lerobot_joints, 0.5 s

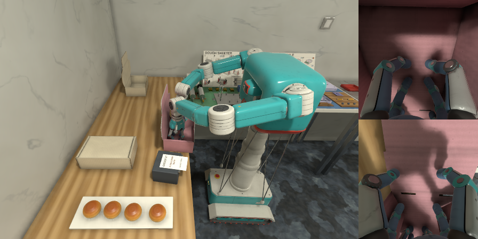R joints 75 15 -68 67 69 -87 -67, 507 -14 25, 7 -1 -100, -67 74 -5, 85, tips 0 -49 123, 48 0 123, 0 49 123, -48 0 123. L joints 79 34 -83 76 87 -75 -79, 517 129 15, 0 -1 -100, 73 68 -1, 36, tips 0 25 123, 25 0 123, 0 -25 123, -24 0 122. Torso joints 415. Base. Camera 500 903 692, 1 -81 -59, -100 -3 3
{"right_j1.pos": 75.3, "right_j2.pos": 14.8, "right_j3.pos": -68.4, "right_j4.pos": 67.2, "right_j5.pos": 69.3, "right_j6.pos": -86.6, "right_j7.pos": -67.5, "right_grip.pos": 67, "right_thumb_x.pos": 0.0, "right_thumb_y.pos": -48.9, "right_thumb_z.pos": 122.9, "right_index_x.pos": 48.4, "right_index_y.pos": 0.0, "right_index_z.pos": 123.1, "right_middle_x.pos": 0.0, "right_middle_y.pos": 49.0, "right_middle_z.pos": 123.5, "right_ring_x.pos": -48.2, "right_ring_y.pos": 0.0, "right_ring_z.pos": 123.5, "left_j1.pos": 79.2, "left_j2.pos": 33.8, "left_j3.pos": -83.4, "left_j4.pos": 76.4, "left_j5.pos": 86.9, "left_j6.pos": -74.9, "left_j7.pos": -78.7, "left_grip.pos": 29, "left_thumb_x.pos": 0.0, "left_thumb_y.pos": 24.8, "left_thumb_z.pos": 122.8, "left_index_x.pos": 25.0, "left_index_y.pos": 0.0, "left_index_z.pos": 123.0, "left_middle_x.pos": 0.0, "left_middle_y.pos": -25.1, "left_middle_z.pos": 123.2, "left_ring_x.pos": -23.9, "left_ring_y.pos": 0.0, "left_ring_z.pos": 122.4, "t1.pos": 415.2, "forward.pos": 0.0, "left.pos": 0.0, "turn_left.pos": 0.0}

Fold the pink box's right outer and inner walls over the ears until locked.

{"right_j1.pos": 71.6, "right_j2.pos": 33.3, "right_j3.pos": -65.9, "right_j4.pos": 94.6, "right_j5.pos": 70.3, "right_j6.pos": -91.7, "right_j7.pos": -58.4, "right_grip.pos": 52, "right_thumb_x.pos": 0.0, "right_thumb_y.pos": -39.3, "right_thumb_z.pos": 122.9, "right_index_x.pos": 39.0, "right_index_y.pos": 0.0, "right_index_z.pos": 123.1, "right_middle_x.pos": 0.0, "right_middle_y.pos": 39.6, "right_middle_z.pos": 123.4, "right_ring_x.pos": -39.2, "right_ring_y.pos": 0.0, "right_ring_z.pos": 123.5, "left_j1.pos": 77.9, "left_j2.pos": 33.5, "left_j3.pos": -84.1, "left_j4.pos": 76.1, "left_j5.pos": 85.9, "left_j6.pos": -73.4, "left_j7.pos": -78.7, "left_grip.pos": 26, "left_thumb_x.pos": 0.0, "left_thumb_y.pos": 23.8, "left_thumb_z.pos": 123.8, "left_index_x.pos": 26.7, "left_index_y.pos": 0.0, "left_index_z.pos": 125.4, "left_middle_x.pos": 0.0, "left_middle_y.pos": -21.9, "left_middle_z.pos": 123.2, "left_ring_x.pos": -25.0, "left_ring_y.pos": 0.0, "left_ring_z.pos": 123.2, "t1.pos": 414.2, "forward.pos": 0.0, "left.pos": 0.0, "turn_left.pos": 0.0}
